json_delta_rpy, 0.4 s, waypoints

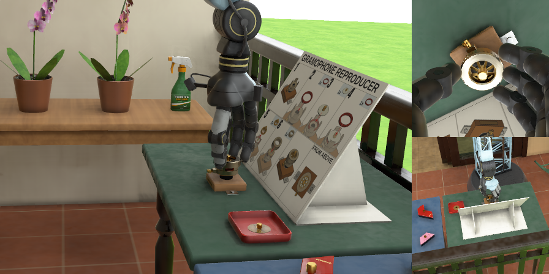R 602 -331 72, 0 1 -100, 75 67 0, 51, tips 0 -36 176, 30 30 177, 0 39 179, -30 29 177. Camera -1 -1462 453, 42 87 -26, 90 -42 5

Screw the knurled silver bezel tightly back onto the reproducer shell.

{"arm": {"position": {"x": -0.6, "y": 2.0, "z": -1.1}, "rotation": {"roll": -0.9, "pitch": 0.3, "yaw": -50.1}, "grip": 0.24, "thumb": {"thumb_x": 0.0, "thumb_y": 7.4, "thumb_z": -1.4}, "index": {"index_x": 0.0, "index_y": 0.7, "index_z": 0.1}, "middle": {"middle_x": 0.0, "middle_y": -12.0, "middle_z": -2.3}, "ring": {"ring_x": 0.0, "ring_y": 0.3, "ring_z": 0.1}}}
